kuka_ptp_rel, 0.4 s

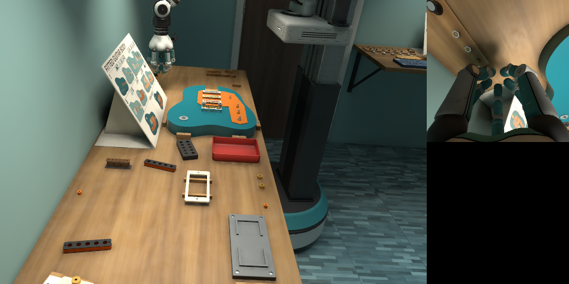R joints -11 53 86 1 41 -80, 654 115 100, 0 1 -100, -1 100 1, 24, tips 0 -20 147, 19 -6 146, 12 16 146, -11 16 146, -19 -6 147. Torso joints 830. Base. Camera 600 1634 600, -11 -87 -49, -99 9 7

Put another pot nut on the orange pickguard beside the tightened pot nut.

PTP_REL {A1 5.21, A2 7.46, A3 -10.39, A4 -0.20, A5 2.87, A6 -11.97}
GRIP(23.6)
